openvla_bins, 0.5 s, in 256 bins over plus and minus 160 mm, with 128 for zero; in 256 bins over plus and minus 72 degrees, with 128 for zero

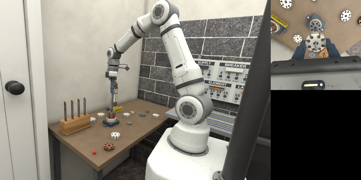R -148 -1 907, -9 97 22, 14 23 -96, 51. Base. Camera 450, 9 -97 -23

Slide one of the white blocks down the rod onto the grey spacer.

127 153 133 125 123 148 110 128 128 128
